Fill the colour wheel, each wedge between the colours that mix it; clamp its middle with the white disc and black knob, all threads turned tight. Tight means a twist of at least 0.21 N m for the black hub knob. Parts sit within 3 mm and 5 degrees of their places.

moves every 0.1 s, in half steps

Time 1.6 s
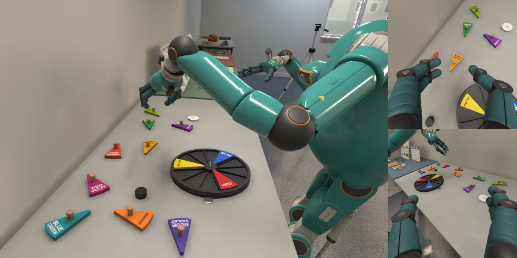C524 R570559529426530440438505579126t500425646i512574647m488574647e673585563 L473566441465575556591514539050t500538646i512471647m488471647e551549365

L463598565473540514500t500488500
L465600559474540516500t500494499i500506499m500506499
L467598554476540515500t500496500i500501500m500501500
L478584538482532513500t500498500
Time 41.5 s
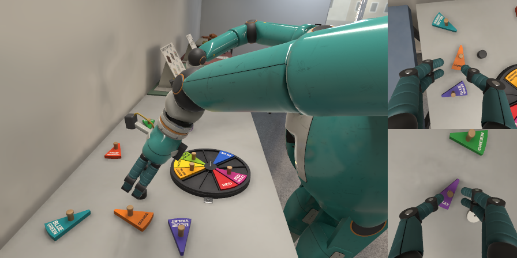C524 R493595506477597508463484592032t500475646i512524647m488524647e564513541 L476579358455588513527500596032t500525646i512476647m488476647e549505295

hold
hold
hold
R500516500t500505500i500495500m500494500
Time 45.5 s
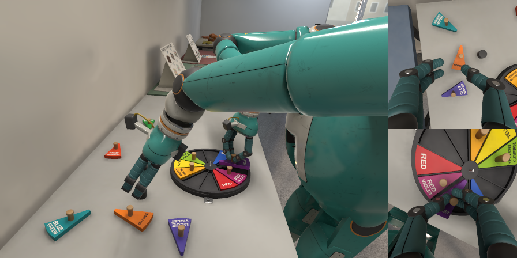C524 R537599420483599503440488579003t500489645i512507645m488511647e531525490 L476579358455588513527500596032t500525646i512476647m488476647e549505295

hold
hold
R499506498503498497500m500491497
R499512498504496494500
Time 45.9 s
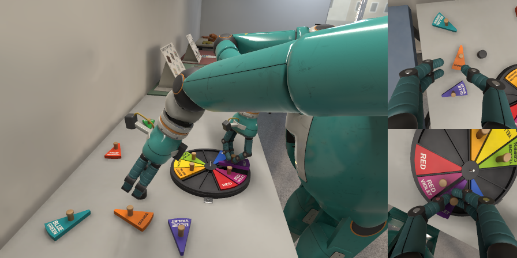C524 R537599420484599503440488579003t500489645i512507645m488511647e531526489 L476579357455588513527500596032t500525646i512476647m488476647e549505295

R499516498
R497516499502498499500
R498514501
R498510501
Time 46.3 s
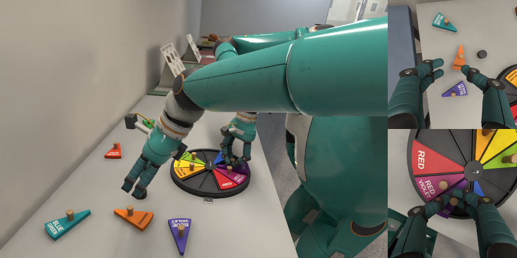C524 R537603419486599505438487577003t500489645i512507645m488511647e531527488 L476579357455588513527500596032t500525646i512476647m488476647e549505295

R496506500501502502500
R494504501500502504500
R498506501500500511500
R504510500502500514500
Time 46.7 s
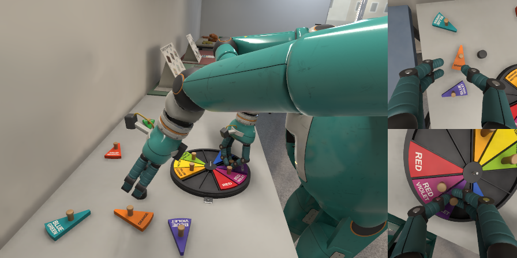C524 R536604419482598505439485578003t500488645i512507645m488511647e531528488 L476579357455588513527500596032t500525646i512476647m488476647e549505295

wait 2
R500502500t500505499
hold
Rt500503499m500494498
Rt500501499m500498499
Rt500499500i500501500m500501500
Rt500498500i500503500m500502500
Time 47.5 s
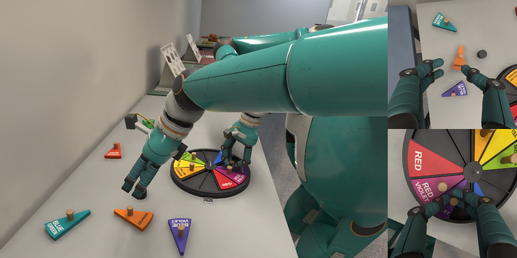C524 R536605419478597506440482578005t500488645i512507645m488512647e531529486 L476579357455588513527500596032t500525646i512476647m488476647e549505295

Rt500496500i500504500m500503500
Rt500495500i500505500m500504500
Rt500486500i500513501m500512499
Rt500484501i500513502m500510500
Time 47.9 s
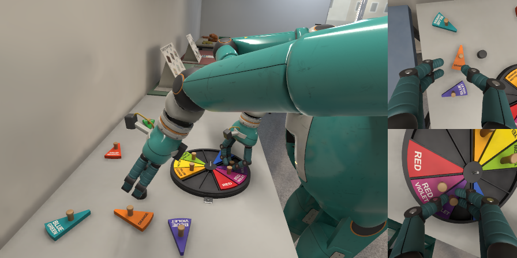C524 R536605419478597506440482578018t500482644i512515645m488519647e531529486 L476579358455588513527500596032t500525646i512476647m488476647e549505295

Rt500484501
Rt500487501i500506501m500503500
R502500499t500489502
R502482499
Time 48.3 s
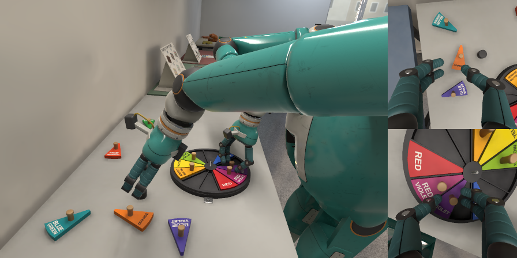C524 R536604419479598506440482578036t500470645i512523646m488524647e531528487 L476579357455588513527500596032t500525646i512476647m488476647e549505295

R500460500501498502500t500495502
R492430501500496504500t500504500
R481416506498496505500t500507500
R445436518497492508500t500507499
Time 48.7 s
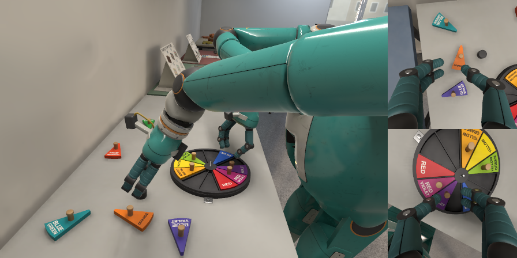C524 R533590420475597504438481576035t500471646i512523646m488524647e531520489 L476579357455588513527500596032t500525646i512476647m488476647e549505295

R409466527496490511500t500505500
R390488533497490512500
R387496532497488512500
R387500532495488513500
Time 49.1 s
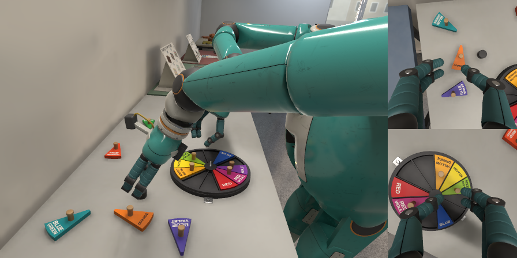C524 R509587427467594499433477571031t500475646i512523646m488524647e533515500 L476579357455588513527500596032t500525646i512476647m488476647e549505295

R390500533495488513500
R388502534494488511500
R387500532494488511500e509500520
R387500532495488513500e506500515
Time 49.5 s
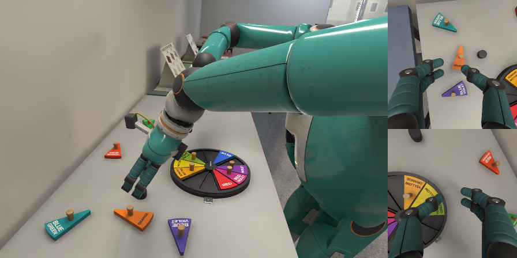C524 R488587433461592493430475567031t500475646i512523646m488524647e536516506 L476579358455588513527500596032t500525646i512476647m488476647e549505295

R390498533495488513500
R390502533492488512500
R389500532492488512500
R389502532495490513500
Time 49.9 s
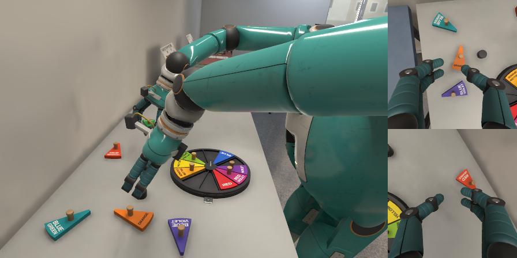C524 R463587440454588485426472561031t500475646i512523646m488524647e536518506 L476579358455588513527500596032t500525646i512476647m488476647e549505295

R389502532493490514500
R397516528492488512500
R411530526494490511500
R446542515495492509500
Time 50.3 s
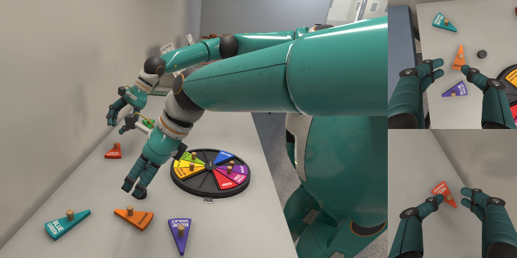C524 R441590447449583477424468556031t500475646i512523646m488524647e534526499 L476579357455588513527500596032t500525646i512476647m488476647e549505295

R479544503496496506500
R497530497
hold
hold
R502502499
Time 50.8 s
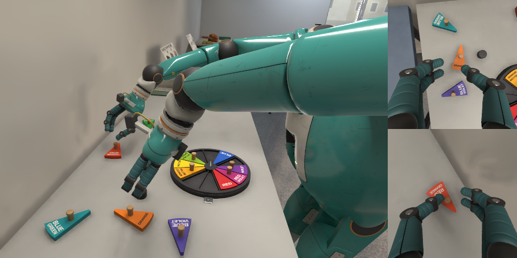C524 R439596447447581475424467556031t500475646i512523646m488524647e534530496 L476579357455588513527500596032t500525646i512476647m488476647e549505295

R502504499t500505500i500496500m500496500
R502516499500498500500t500506500i500495500m500495500
R502532499m500495500
R502542499t500506500i500495500m500495500
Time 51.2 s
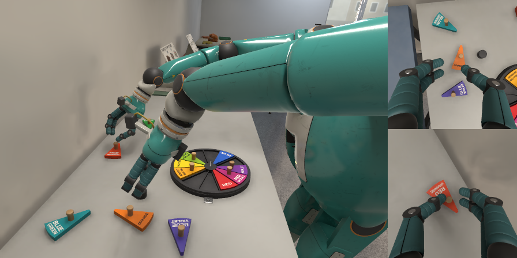C524 R439600447447581475423467555022t500480646i512520646m488520647e534533496 L476579357455588513527500596032t500525646i512476647m488476647e549505295

R502542499t500506500i500495500m500495500
R501536502t500506500m500495500
R500526500t500506500i500495500m500495500
R500516500i500495500m500495500
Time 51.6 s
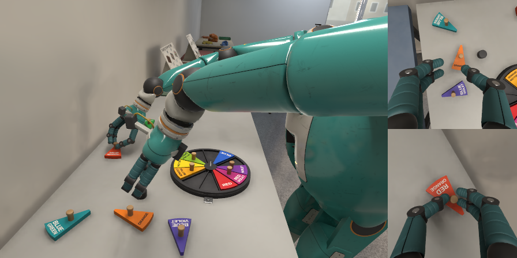C524 R439607447447581475423467555011t500487646i512515646m488515647e534537493 L476579357455588513527500596032t500525646i512476647m488476647e549505295

R500508500i500495500m500495500
Rt500503499i500499500m500498499
R500504500502500499500t500506497i500498498m500496497
Ri500498498m500495497
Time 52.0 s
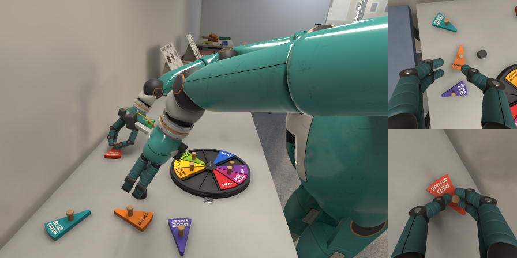C524 R439608447447581475423467555006t500490645i512512647m488514647e534538493 L476579357455588513527500596032t500525646i512476647m488476647e549505295

Ri500496498m500494498
Rt500506498i500495499m500492498
Rt500507498m500491498
R500496500t500504499i500497499m500493498
R500476500t500505498
R501448497t500504498i500501500m500495498
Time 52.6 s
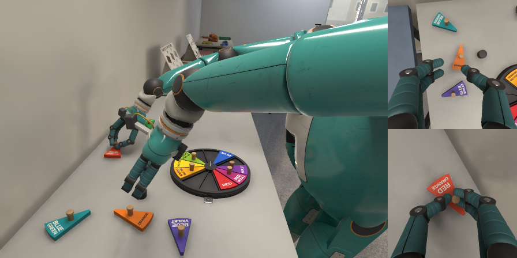C524 R439607447448582475423467555004t500491645i512509645m488513647e534537493 L476579357455588513527500596032t500525646i512476647m488476647e549505295

R512420493498502501500t500503499
R529414483497504499500i500502501
R562438468497504499500m500494498
R590470451497504499500i500499500
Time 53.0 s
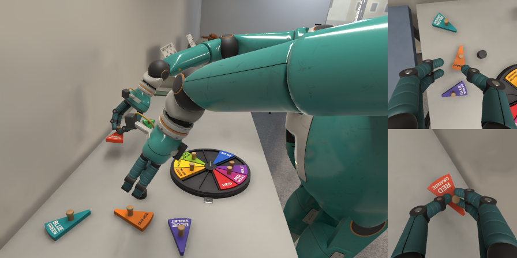C524 R444592445447581475424468557005t500490645i512511646m488513647e535525502 L476579357455588513527500596032t500525646i512476647m488476647e549505295

R605492445497504499500t500504498
R606498442497504499500
R606500442497504499500
R604502443497504497500
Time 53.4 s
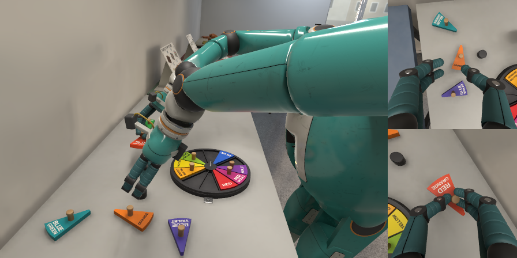C524 R466589433446581476426468559005t500490645i512511646m488513647e537523508 L476579357455588513528500596032t500525646i512476647m488476647e549505295

R605502445497504497500
R606502444497504499500m500494498
R606500442497504499500t500503499i500501500m500495498
R604502443497504499500
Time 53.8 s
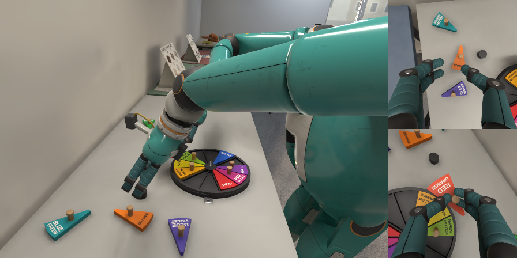C524 R492589419445580476428470563005t500490645i512511646m488513647e536527506 L476579358455588513527500596032t500525646i512476647m488476647e549505295

R604502443497504499500i500500499
R603506446497504499500i500499500
R596518449497504499500
R582534457t500504498
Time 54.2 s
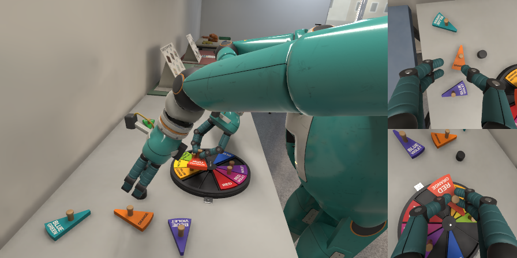C524 R514591408445580475430472566005t500490645i512511646m488513647e534534495 L476579357455588513527500596032t500525646i512476647m488476647e549505295

R550542474500502500500
R517542490
R502528499t500504499
hold
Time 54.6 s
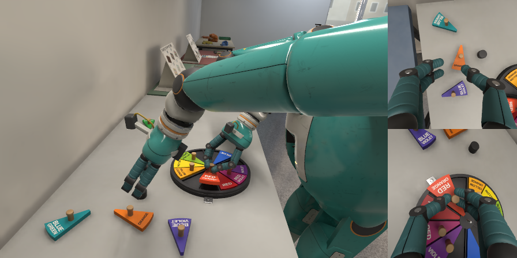C524 R520599404444579476431472567005t500490645i512511646m488513646e535541490 L476579357455588513527500596032t500525646i512476647m488476647e549505295

hold
hold
R498506501495494493500t500503499m500496499
R496512502493488490500
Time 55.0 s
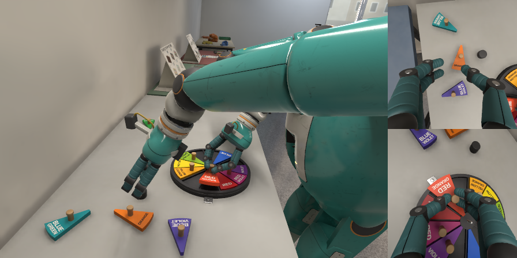C524 R520600404446580474429474566005t500490646i512511646m488513647e535541492 L476579357455588513527500596032t500525646i512476647m488476647e549505295

R497516503494492492500
R498516501
R501514502500498500500
R501510502i500500499
